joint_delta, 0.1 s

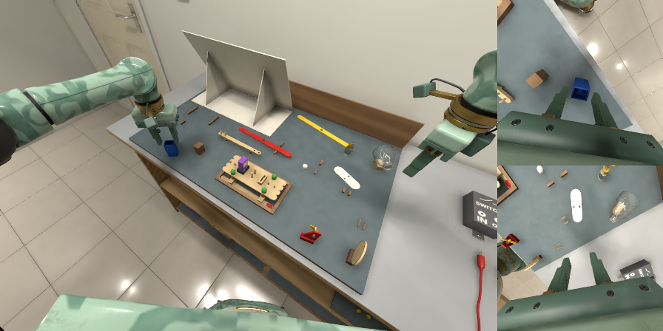R joints 119 66 -110 114 -116 105 -31, 431 -333 189, 0 0 -100, 69 -73 1, 36. L joints 86 43 -86 75 115 -102 73, 566 309 79, -1 0 -100, -16 99 0, 45. Torso joints 333. Base. Camera 143 7 513, 62 6 -78, 9 -100 0

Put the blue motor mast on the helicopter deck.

L480496501493478524487500
